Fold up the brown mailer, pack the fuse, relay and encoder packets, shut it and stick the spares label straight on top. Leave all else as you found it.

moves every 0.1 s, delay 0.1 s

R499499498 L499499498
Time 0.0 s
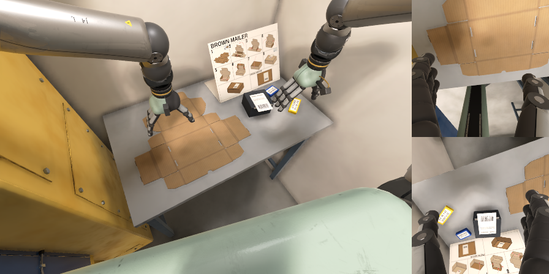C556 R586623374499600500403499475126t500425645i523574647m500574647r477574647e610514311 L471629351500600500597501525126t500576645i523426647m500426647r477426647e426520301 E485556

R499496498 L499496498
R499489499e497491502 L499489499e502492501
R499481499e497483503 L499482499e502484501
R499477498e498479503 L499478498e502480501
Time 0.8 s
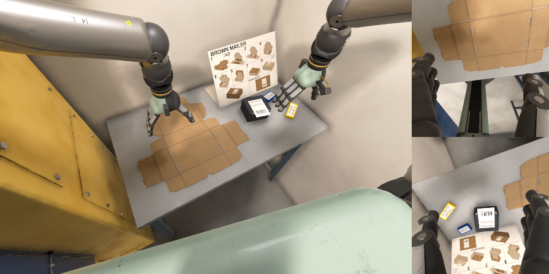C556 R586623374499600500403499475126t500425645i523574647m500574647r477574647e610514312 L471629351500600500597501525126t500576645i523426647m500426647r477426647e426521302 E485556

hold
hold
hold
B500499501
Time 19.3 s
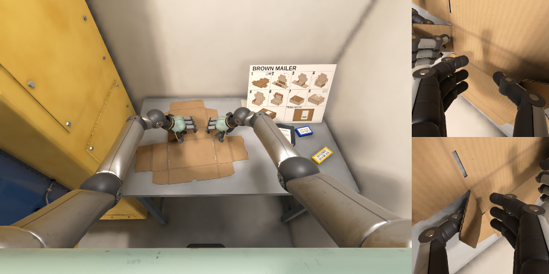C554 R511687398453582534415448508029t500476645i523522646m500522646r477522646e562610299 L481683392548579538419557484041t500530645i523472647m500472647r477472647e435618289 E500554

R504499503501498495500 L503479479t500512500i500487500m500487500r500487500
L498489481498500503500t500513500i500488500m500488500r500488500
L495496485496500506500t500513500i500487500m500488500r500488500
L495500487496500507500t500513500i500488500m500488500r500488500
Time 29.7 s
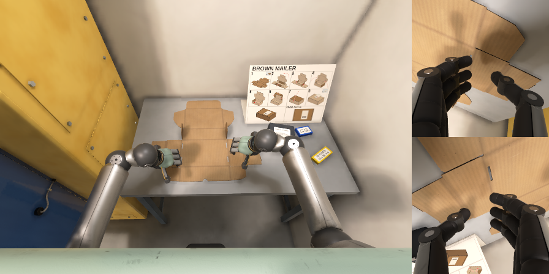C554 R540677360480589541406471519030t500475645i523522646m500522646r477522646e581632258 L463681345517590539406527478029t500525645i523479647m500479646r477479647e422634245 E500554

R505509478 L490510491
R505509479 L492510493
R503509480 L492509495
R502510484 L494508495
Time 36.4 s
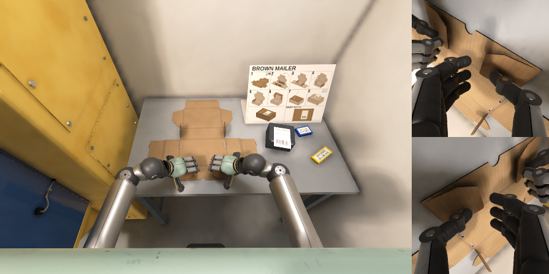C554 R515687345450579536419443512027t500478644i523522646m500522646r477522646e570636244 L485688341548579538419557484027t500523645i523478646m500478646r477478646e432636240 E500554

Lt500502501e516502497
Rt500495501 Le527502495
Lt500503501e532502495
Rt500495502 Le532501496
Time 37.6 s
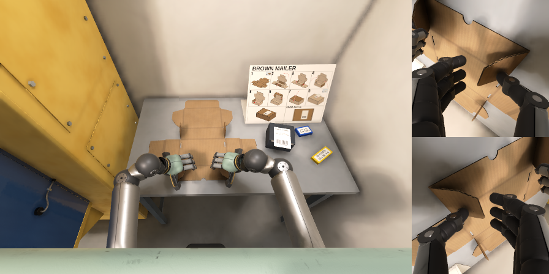C554 R519679345459583538414451514033t500472646i523522646m500522646r477522646e570636244 L479681341539583540414549483051t500537645i523469646m500468646r477468646e453636236 E500554

R520488502501503489500 L480490503499499513500t500507500i500488500m500488500r500488500
R510483503500502492500 L489487508499503512500t500509500i500488500m500488500r500488500e501500516
R507479507500502494500t500502499 L496487511497505510500t500511500i500488500m500488500r500488500e514498524
R510478510500502495500e466500514 L499487512496506510500t500512500i500488500m500488500r500488500e516496528
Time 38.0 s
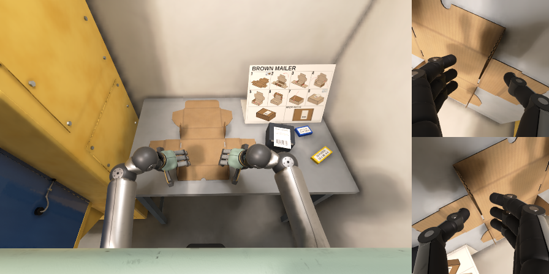C554 R527674346474588540408465517031t500474645i523522646m500522646r477522646e570636246 L470676343523589539407532483075t500547645i523455647m500455647r477455646e450637238 E500554

R517484511500501496500e462499510 L499489513496506510500t500512500i500487500m500488500r500488500e512496529
R524493512e470499508 L500490514495505510500t500511500i500488500m500488500r500488500
R529500513e482499509 L502492516494505509500t500509500
R530504513e491498509 L505495519493505508500t500507500
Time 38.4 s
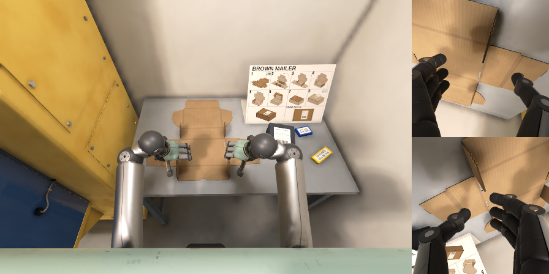C554 R535668351480589541406470519029t500476645i523522646m500522646r477522646e557636251 L470672349513594532402517489102t500560645i523440647m500441647r477441647e456635250 E500554

R531506514500501499500e499499509 L508500522491505507500
R529507514e511499510 L510505523490504506500t500502500e497488540
R528510515e523499510 L511512523490503505500e491486540
R526512515 L510518522490503504500e488483541
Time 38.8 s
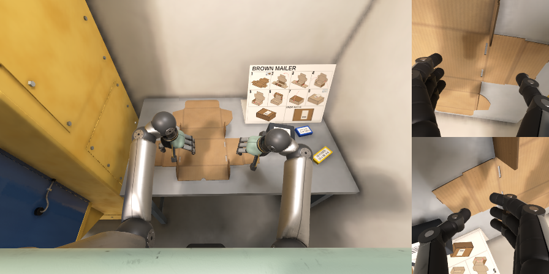C554 R548671357480589540406471519029t500476645i523522646m500522646r477522646e555635255 L473672358504598518400505495112t500566645i523436647m500436647r477436647e457630267 E500554

R524516514 L508523517492502503500
R521519514 L505527510496501502500
R516521511 L502527503
R512520508 L500524500500500499500
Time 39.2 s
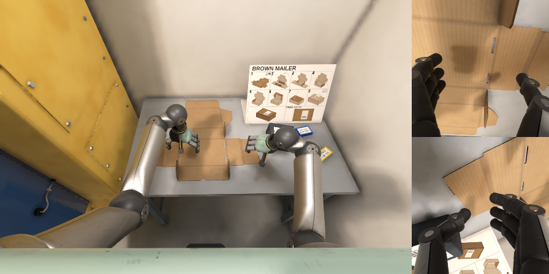C554 R558678364480589540406471519029t500476645i523522646m500522646r477523646e567634258 L476682365499600506400499498113t500566645i523436647m500436647r477436647e451624281 E500554

R507517504 L499519499
R504515502 L499516499
R501512500 L499514499
R501509499 L499511499
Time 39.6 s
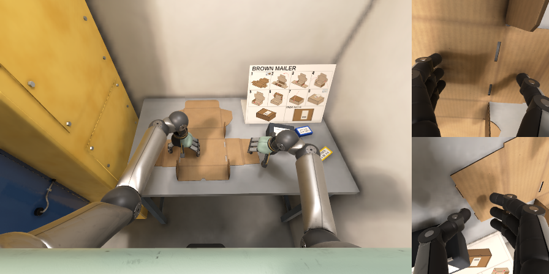C554 R562687367480589540406471519029t500476645i523522646m500522646r477523646e575633258 L476692366500600505400500498113t500566645i523436647m500436647r477436647e447623283 E500554

R500507499 L499510498
R499507499 L500513498
R499505500 L499514498t500499500
Li500501501
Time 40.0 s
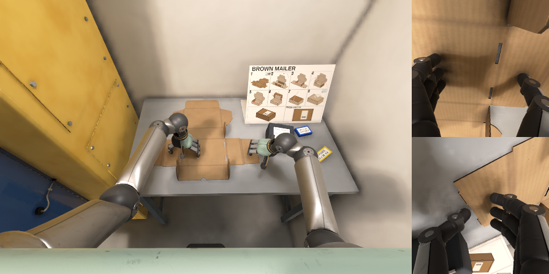C554 R562691368480589541406470519029t500476645i523522646m500522646r477522646e576633259 L476694368501600506400501498113t500567645i523435646m500436647r477436647e446623286 E500554

Rt500499501 Lt500498501
hold
Rt500498501
R495501502t500498501 Lt500497502i500501502
R489501502
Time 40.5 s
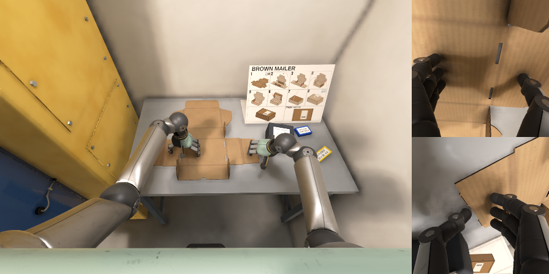C554 R562691369481589541406471519028t500477644i523522646m500522646r477522646e577633260 L476694368501600505400501498114t500567644i523436646m500436647r477436647e446622287 E500554

R485501502t500498501 Lt500496501
R485502501t500498501 Lt500496501
R487500500t500499501
R491498500
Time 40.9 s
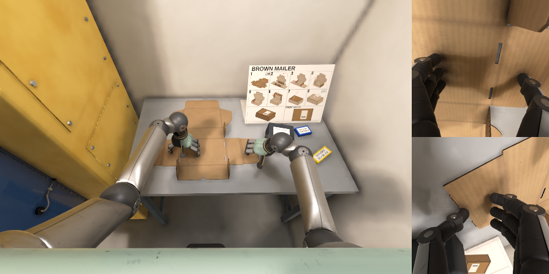C554 R559690369481589541406471519033t500472646i523522646m500522646r477522646e575633260 L476693368501600505400501498113t500567645i523435646m500436647r477436647e446622287 E500554

R493494499t500506499 Li500502502
R493491500t500508498 Lt500495502
R492488501t500510498
R491486500t500512497
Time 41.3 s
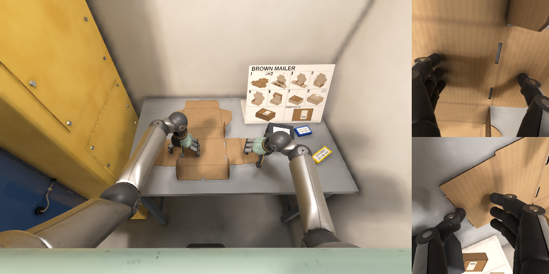C554 R557688369481589541406471519038t500467647i523522646m500522646r477522646e574633260 L476693368501600505400501498113t500567645i523436647m500436647r477436647e446622286 E500554

R488484500t500515497 Li500502501
R484484501t500516496e483502502 Lt500494501
R480484501t500517496
R476486500t500519495
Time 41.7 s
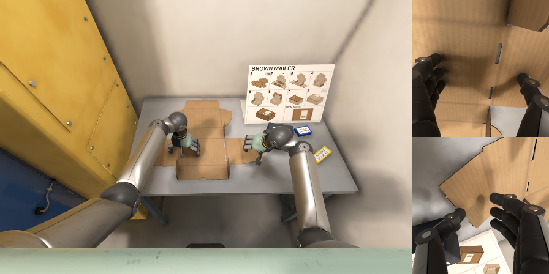C554 R555681369482589541406472519038t500468647i523522646m500522646r477522646e570634261 L476693368501600505400501498114t500567645i523436647m500436647r477436647e446622286 E500554

R472489500t500520494
R469494500t500521494 Lt500493502
R468501501t500520495
R471505502
